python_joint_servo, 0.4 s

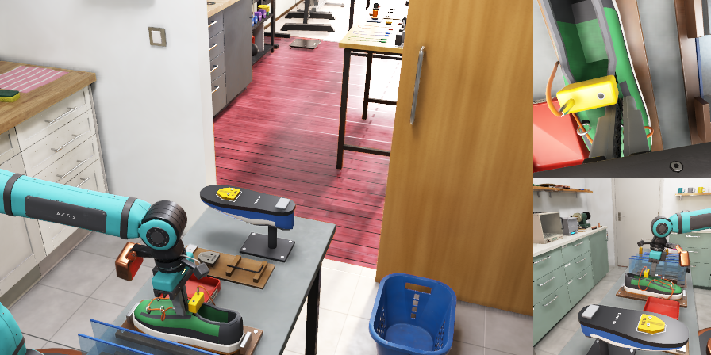R joints -23 -15 114 -1 75 -167, 488 176 959, 10 2 -99, 18 -98 0, 5. Camera 1139 -560 1851, -44 75 -50, 86 50 0
arm.servo_j([-0.401, -0.264, 1.996, -0.022, 1.305, -2.920])
arm.gripper.move(0.005)

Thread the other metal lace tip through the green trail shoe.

arm.servo_j([-0.445, -0.391, 2.121, -0.136, 0.973, -2.802])
arm.gripper.move(0.000)
